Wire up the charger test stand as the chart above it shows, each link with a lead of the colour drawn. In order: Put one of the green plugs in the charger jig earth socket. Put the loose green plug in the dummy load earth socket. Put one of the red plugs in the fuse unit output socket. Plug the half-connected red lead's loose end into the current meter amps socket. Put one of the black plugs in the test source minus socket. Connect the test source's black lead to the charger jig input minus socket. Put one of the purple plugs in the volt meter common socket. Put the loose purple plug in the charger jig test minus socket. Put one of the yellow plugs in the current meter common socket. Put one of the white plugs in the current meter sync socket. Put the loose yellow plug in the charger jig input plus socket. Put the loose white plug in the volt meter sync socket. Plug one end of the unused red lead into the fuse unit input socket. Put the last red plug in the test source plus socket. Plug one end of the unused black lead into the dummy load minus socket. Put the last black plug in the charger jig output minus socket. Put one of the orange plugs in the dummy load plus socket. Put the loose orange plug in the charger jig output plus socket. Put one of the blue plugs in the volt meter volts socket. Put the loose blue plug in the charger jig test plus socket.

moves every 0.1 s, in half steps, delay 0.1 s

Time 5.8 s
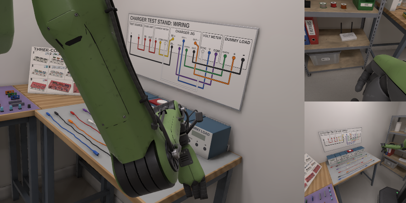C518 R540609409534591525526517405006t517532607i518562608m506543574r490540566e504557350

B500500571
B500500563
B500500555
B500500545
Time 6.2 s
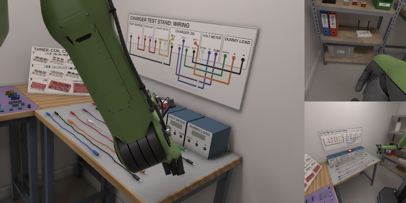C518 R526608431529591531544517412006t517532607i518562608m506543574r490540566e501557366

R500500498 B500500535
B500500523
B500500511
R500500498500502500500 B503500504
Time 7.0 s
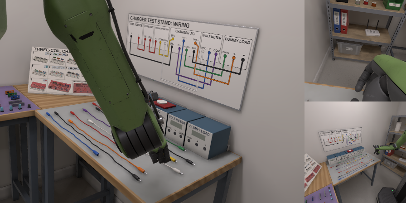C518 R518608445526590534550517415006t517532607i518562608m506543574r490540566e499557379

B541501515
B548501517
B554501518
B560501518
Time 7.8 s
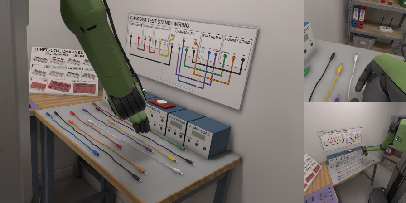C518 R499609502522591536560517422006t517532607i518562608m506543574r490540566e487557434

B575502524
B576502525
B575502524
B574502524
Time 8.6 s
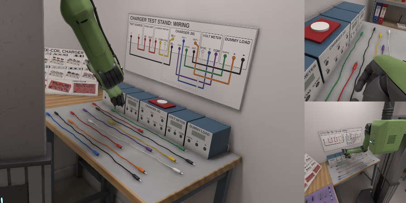C518 R466609570517591539570517430006t517532607i518562608m506543574r490540566e464557501

B553501518
B546501516
B539501514
B532501510
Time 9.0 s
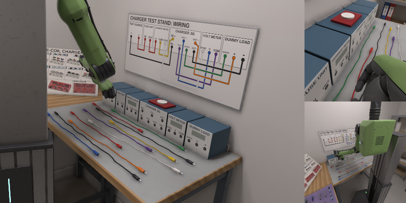C518 R453609592515591539573516434006t517532607i518562608m506543574r490540566e454557523

B524500507
B516500504
B508500503
hold
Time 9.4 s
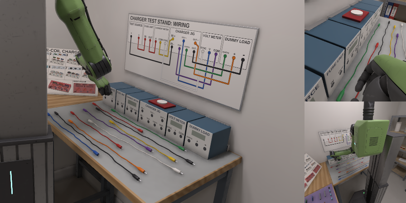C518 R448609600515591540574516435006t517532607i518562608m506543574r490540566e450557531

hold
hold
hold
hold
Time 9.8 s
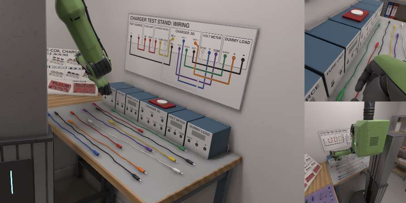C518 R448608599515591540574517435006t517532607i518562608m506543574r490540566e450557531

R512522511494504499500
R527544518488508498500
R540562525484510497500
R544566525484510499500
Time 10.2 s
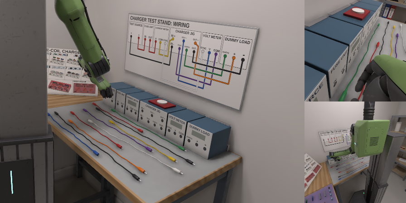C518 R453616602517593533571511431006t517532607i518562608m506543574r490540566e447557536

R542560523488508500500
R534550521491504502500
R527536516496502501500
R520526512498502502500
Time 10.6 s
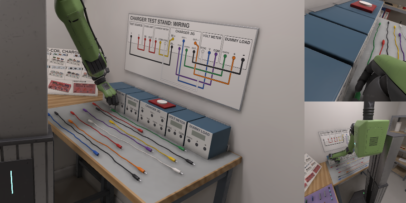C518 R460627606518595525569507427006t517532607i518562608m506543574r490540566e442556545

R511514506
hold
hold
hold
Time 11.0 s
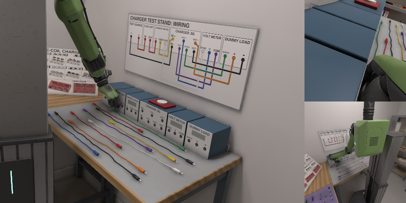C518 R462629607518595525568507427006t517532607i518562608m506543574r490540566e441555546

hold
hold
R500510500502500500500
R500520500502500502500
R500524500
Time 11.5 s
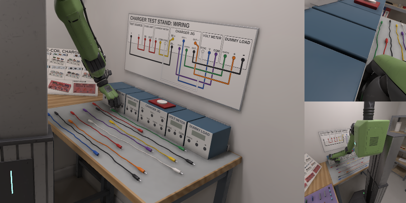C518 R462630607517595526568507427006t517532607i518562608m506543574r490540566e441555547

R498520500499500504500
R491512494
R482504486
R479500481
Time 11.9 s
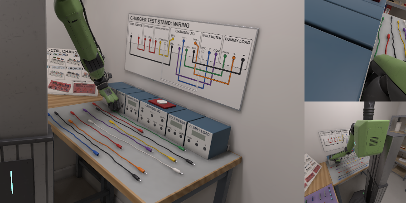C518 R461634607515596525568508427006t517532607i518562608m506543574r490540566e439556546

R480500477
R480500479
R480500479
R479500483500500502500
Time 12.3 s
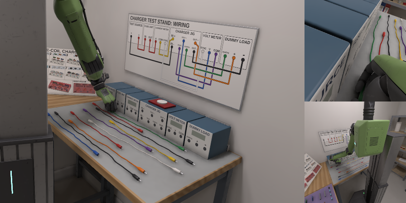C518 R457634602515596525568509427006t517532607i518562608m506543574r490540566e440558542

R481500484
R490494490500500500500
R498486500
R502488502500500498500
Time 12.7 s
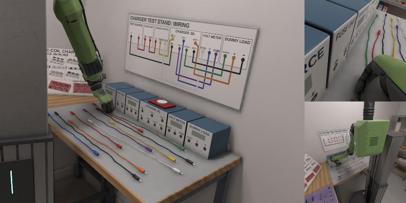C518 R454633600515596525568509427006t517532607i518562608m506543574r490540566e440558539

hold
hold
hold
R505476497500494498500
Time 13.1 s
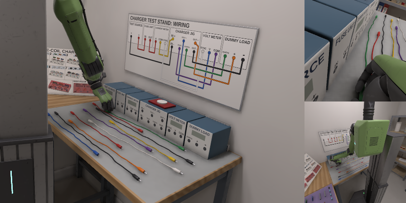C518 R454632600515596525568509427006t517532607i518562608m506543574r490540566e440558539

R510454490501484496500
R519450479501466496500
R521464470500452500500
R521468470500444500500
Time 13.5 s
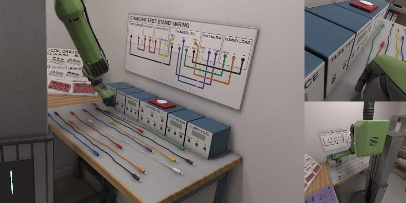C518 R457623597511595529582508443006t517532607i518562608m506543574r490540566e450557530

R514470474500446500500
R506472481498452500500
R501478484498460500500
R500486490498476500500
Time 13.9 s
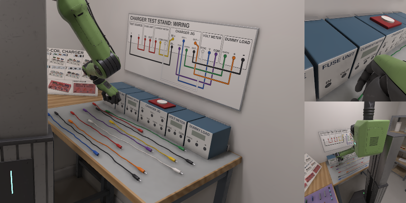C518 R458618592501595530596507474006t517532607i518562608m506543574r490540566e462551520

hold
hold
hold
B500500504
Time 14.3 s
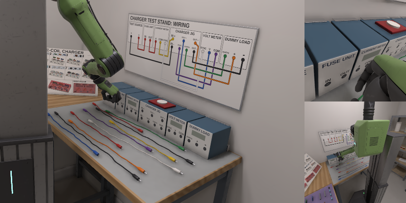C518 R458617592500596529597507478006t517532607i518562608m506543574r490540566e463550519

B500500515
B500500527
B500500529
hold
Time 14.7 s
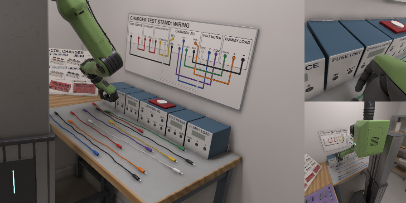C518 R452617596498596530598507483006t517532607i518562608m506543574r490540566e461550523

hold
hold
hold
hold
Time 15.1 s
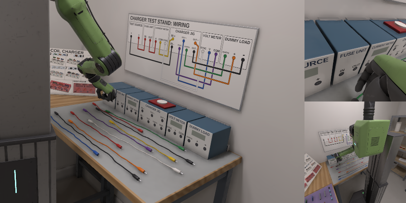C518 R451617596498596529598507484006t517532607i518562608m506543574r490540566e461550524

hold
hold
R500504500
R500518500e500518500
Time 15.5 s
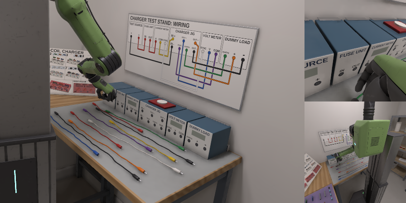C518 R451617596498596529598507484006t517532607i518562608m506543574r490540566e461550524

R500534500e500534500
R498544500e500544500
R498542500e500544500
R498532500e502536500
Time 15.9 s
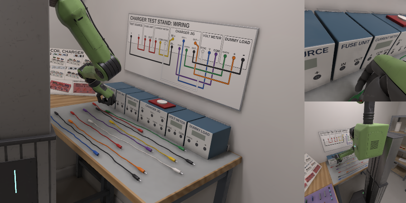C518 R451625596498596529598507484006t517532607i518562608m506543574r490540566e460558524

hold
hold
hold
hold
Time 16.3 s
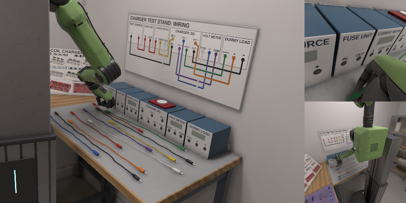C518 R451627596498596529598507484006t517532607i518562608m506543574r490540566e461560524

R502500500500498500500
R507500497500486500500
R511500494500472500500
R514502491500458500500
R513500486500450500500
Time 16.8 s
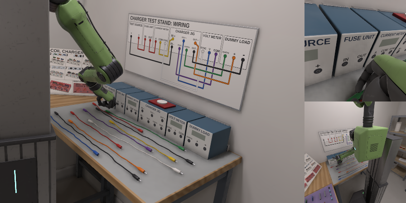C518 R452627596494596529600507497006t517532607i518562608m506543574r490540566e466556521

R512500482498448500500
R510498482496446499500
R510498482494446499500
R512498480495448497500
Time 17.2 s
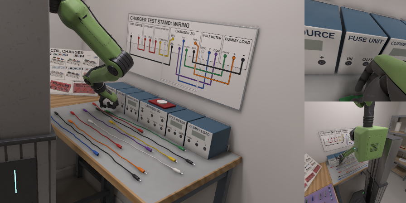C518 R454627592485596523594507534006t517532607i518562608m506543574r490540566e477545518

R516500483493454496500
R517498489493460494500
R518498493495468495500
R515498497497476495500
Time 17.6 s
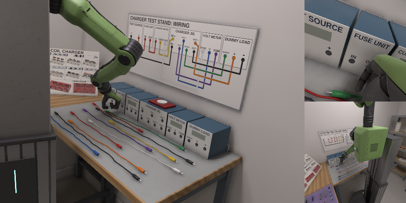C518 R457627589482598513579506561006t517532607i518562608m506543574r490540566e484535519

R511500498498486498500
hold
R500500500
hold
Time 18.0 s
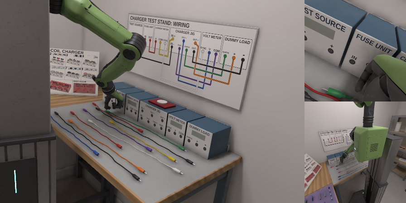C518 R459627588483598510573506568006t517532607i518562608m506543574r490540566e485532520

R500500500500500498500
R499504504498496498500
R500508508499492496500
R500512512499490496500
R498516512497488493500
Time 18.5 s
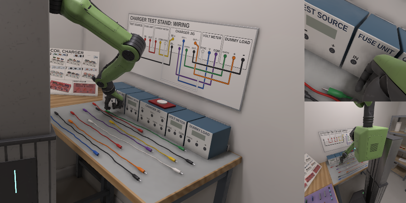C518 R459628589484598509571505570006t517532607i518562608m506543574r490540566e484535520

R496518511497490493500
R496520509497492495500
R498520508499492496500
R497520505498494498500
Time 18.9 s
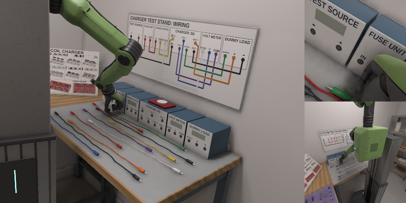C518 R459632591488599506566504575006t517532607i518562608m506543574r490540566e480540519

R497516504
R498514502498498500500
R498508502
hold
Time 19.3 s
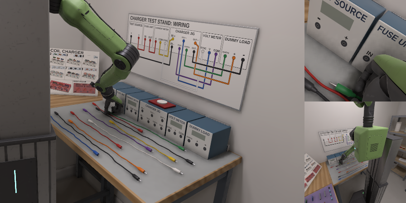C518 R458635592488599504564504577005t517533605i518562608m506543574r490540566e478543518

R502506502
Rt501498502
hold
Rt501502502i500496500
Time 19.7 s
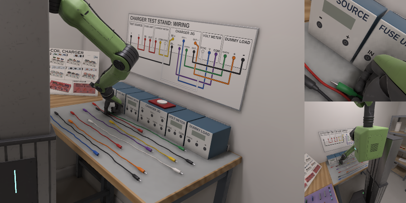C518 R458635592488599504564504577005t517533605i518562607m506543574r490540566e478543518

Rt501503502
Rt501502502i501496501
R504504503500502500500t501498501i501496500
Ri501495500
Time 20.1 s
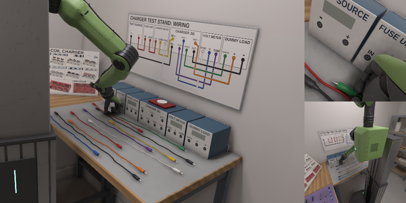C518 R458635591488599504564504577002t517534605i519558608m506543574r490540566e478543518

Ri500495500
Ri500495500
R502504502i500496500
Ri500496499
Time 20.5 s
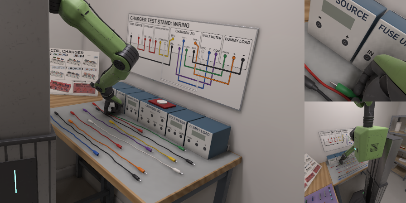C518 R458635591488599504564504576000t517533605i519552608m506543574r490540566e478543518

Ri501496499
Rt500501501i500498499
Rt501504500i501496498m500500497r500500498
Rt501507499i501493496r500500497
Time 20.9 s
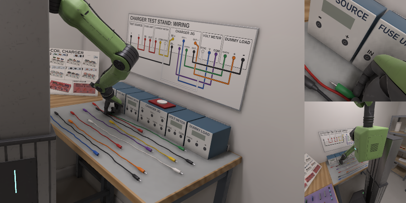C518 R458635591488599504564504576000t517533605i519550608m506543574r490540566e478543518

Rt501507498i502493495m500500497
R501502504t501507498i501492495m500500497r500500497
R496490499m500500497r500500497
R486476491502502502500m500500497
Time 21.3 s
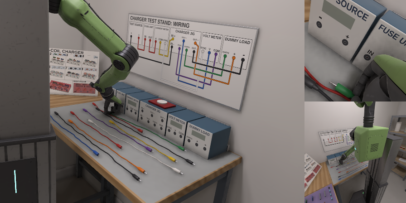C518 R458635591488599504564504576000t517535605i519550608m507544570r490540562e479543518

R464470476500508508500t501507497i502491494m500500497r500501497
R446470464500514512500
R448474465500528510500m500500497r500501497
R468478479501540504500
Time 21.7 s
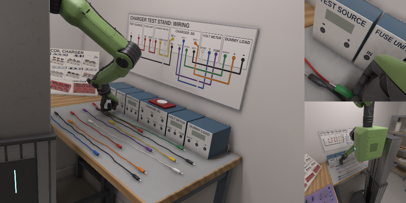C518 R450629586483598506569508572000t517536605i519550608m507544567r490541559e480541515

R507486506501548494500m500500497r500501498
R540490525503548486500
R546496524503546486500
R534500511502542490500m500501499r500501499
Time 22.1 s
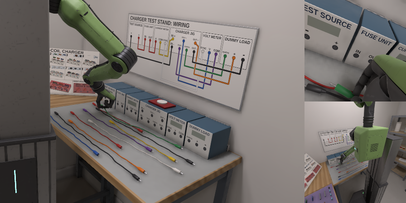C518 R453626588490599512589503545000t517536605i519550608m507544564r490542557e475547517

R513504497501536496500
R499506487500528500500
R494504489500516500500
hold
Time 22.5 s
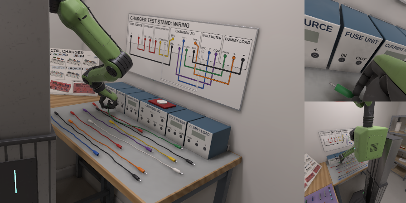C518 R455627587496599514597501523000t517536605i519550608m507545563r490543556e471552518

hold
R500500500500500500500
B500500499
B500500492
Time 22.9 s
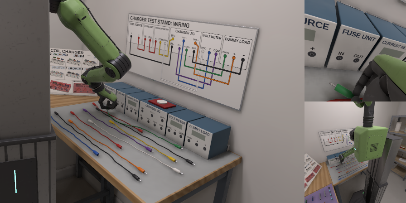C518 R456627587496599514598501522000t517536605i519550608m507545563r490543556e471552517

B500500479
B500500462
R502502498 B500500447
B500500435
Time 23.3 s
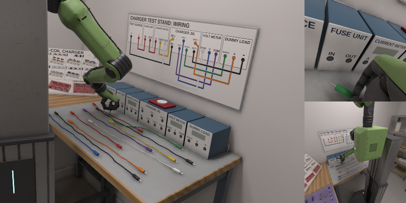C518 R463627582497599514599501515000t517536605i519550608m507545563r490543556e474552509

B500500428
R500498498 B500500424
B500500424
B500500428
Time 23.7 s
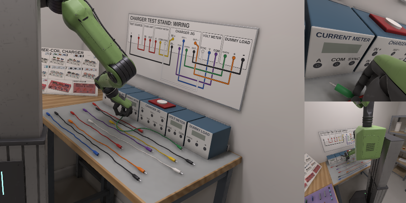C518 R482627562500599515600501494000t517536605i519550608m507545563r490543556e479552489

R500500500 B500500436
B500500446
B500500460
B500500475
